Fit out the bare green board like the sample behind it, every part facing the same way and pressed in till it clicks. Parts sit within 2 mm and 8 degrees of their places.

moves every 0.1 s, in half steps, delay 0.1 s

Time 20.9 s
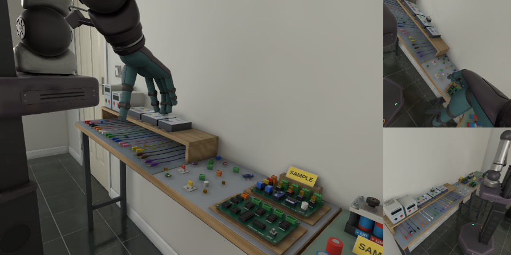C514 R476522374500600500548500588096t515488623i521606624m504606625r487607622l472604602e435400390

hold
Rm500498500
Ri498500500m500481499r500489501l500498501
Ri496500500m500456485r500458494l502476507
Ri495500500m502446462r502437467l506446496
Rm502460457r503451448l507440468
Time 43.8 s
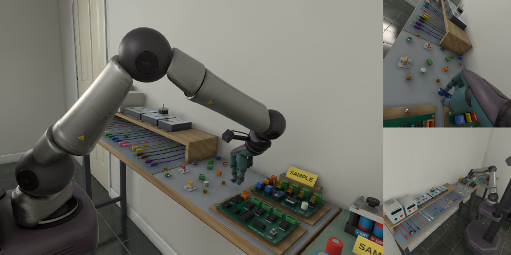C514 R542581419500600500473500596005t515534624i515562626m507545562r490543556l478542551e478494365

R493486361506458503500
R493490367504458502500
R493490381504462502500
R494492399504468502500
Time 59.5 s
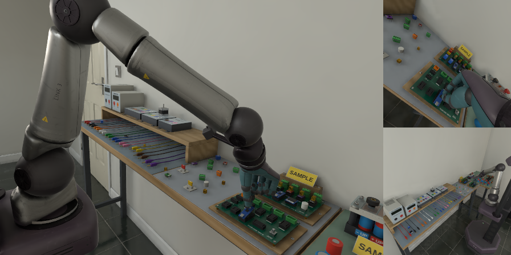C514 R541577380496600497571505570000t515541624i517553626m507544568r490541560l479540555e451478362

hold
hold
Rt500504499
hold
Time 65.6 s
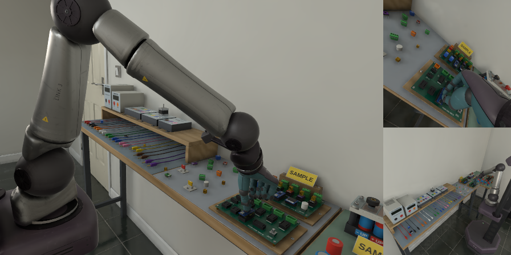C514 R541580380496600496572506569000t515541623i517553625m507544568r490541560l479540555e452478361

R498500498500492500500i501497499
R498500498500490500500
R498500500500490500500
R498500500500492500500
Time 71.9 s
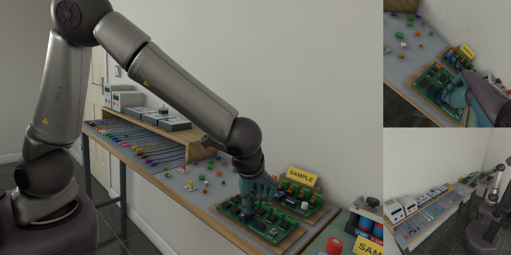C514 R541581380498600498567503574000t514541624i516553625m507544568r490541560l479540555e453479359

hold
hold
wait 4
R498476500
R498454500i501496499
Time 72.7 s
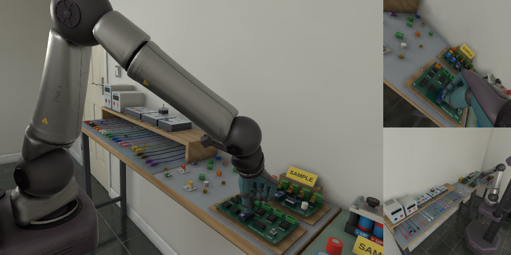C514 R541581380498600498567503574000t514541624i516553625m507544568r490541560l479540555e453479359

R498446500
R498458500
R498480500
R500498500
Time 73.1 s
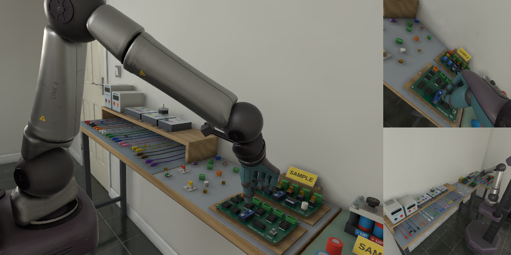C514 R541573380498600498567503574000t515542624i517553626m507544568r490541560l479540555e449477361

R498506500
R498506500
Rt501503499
hold
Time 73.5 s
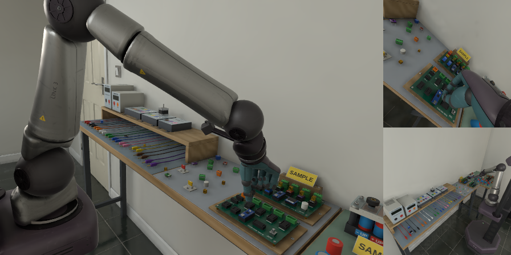C514 R541573380498600498567503574000t515542624i517553626m507544568r490541560l479540555e450477361

hold
hold
B500505500
Rt501503498 B500514500
Ri501497499 B500525500
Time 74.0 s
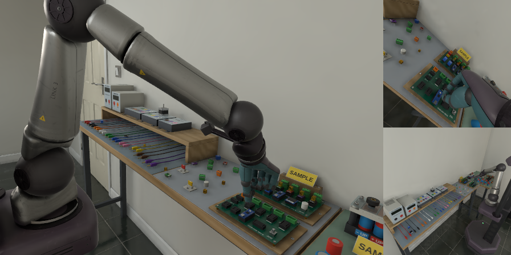C514 R540573380498600498567503574000t515541624i517553626m507544568r490541560l479540555e449477362

B500535500
B500544500
Ri500497499 B500551500
B500557500
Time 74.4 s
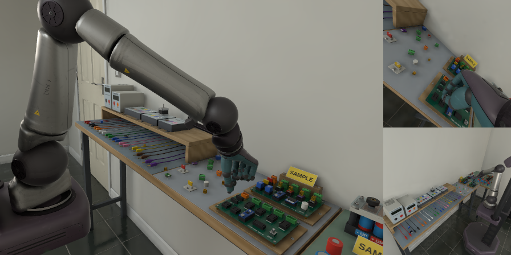C514 R529573393498600498567503574000t515541623i518552626m507544568r490541560l479540555e440477372

B500562501
B500565501
B500567500
B500567500
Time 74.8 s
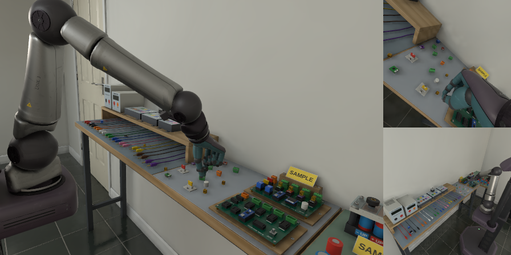C514 R511573414498600498567503574000t515541623i517552625m507544568r490541560l479540555e422477392

B500565500
B500562500
B500558500
B500552501
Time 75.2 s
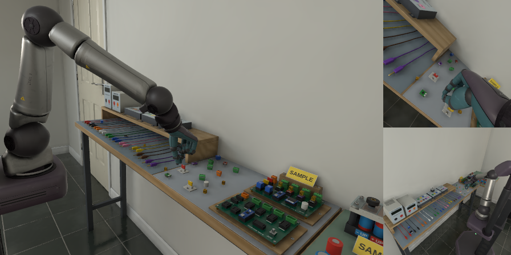C514 R493573435498600498567503574000t515541623i517552625m507544568r490541560l479540555e404477414

B500545501
B500536500
B500527500
Rt500503499 B500517500
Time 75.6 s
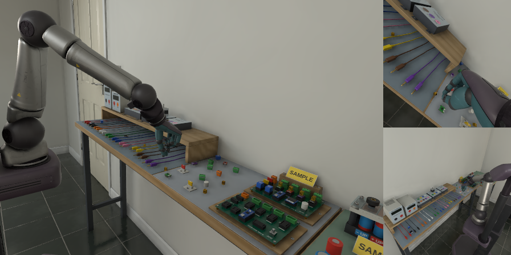C514 R480573450498600497567503574000t515541623i517552625m507544568r490541560l479540555e390477430

B500508500
hold
hold
hold
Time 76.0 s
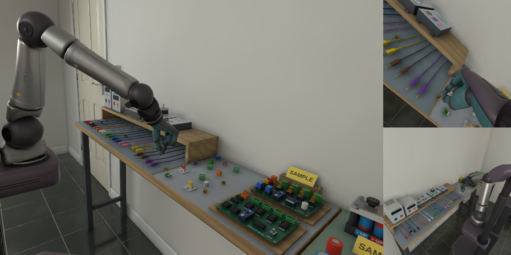C514 R478573452498600498567503574000t515541623i517552625m507544568r490541560l479540555e387477433

hold
hold
R486486515500502500500t500502499i500499499r499500500
R472474535t500496500i499505500m500500502r500500502l500500502
R447478571500506498500t500489501i498512501m500499505r500499505l500499504
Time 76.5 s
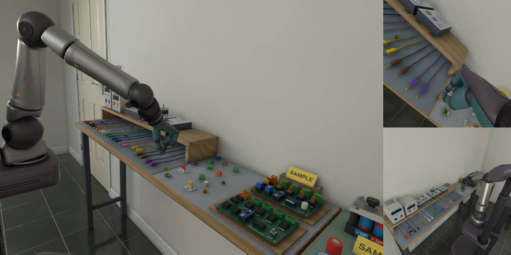C514 R478573452498600498567503574000t514541623i517553625m507544568r490541560l479540555e387477433

R428490599500508498500t500486501i498514501m500500505l500499504
R414502620500510498500i499510500m500500502r500500502
R409504624502510498500t500495500m500500502r500500501
R407506625502510498500t501499500r500500501
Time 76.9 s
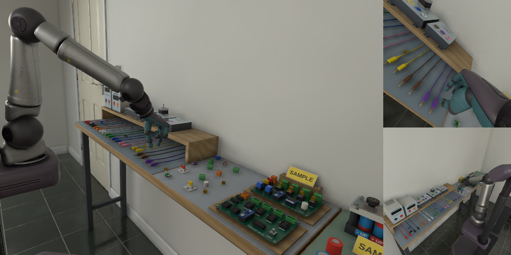C514 R467570468499600498570502571012t514528624i515566626m507544573r490540565l479539559e376473440

R407506623502512498500
R409506626500512498500
R409506624502510498500t500501500
R416504618502510498500
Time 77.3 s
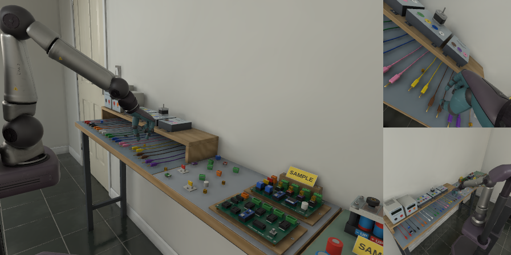C514 R451572490500600498575501566013t515527624i515567626m507543574r490540566l479539559e363472445

R421504609502510500500
R425504603502510500500
R428504599502510500500
R428506601502510498500
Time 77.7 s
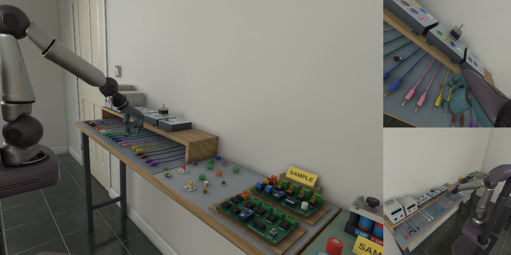C514 R437573510500600499578501562013t515528624i515567626m507543575r490540566l479539559e360472446

R423506609502510498500
R418506618502510498500
R414504622504512498500
R413504626504512498500
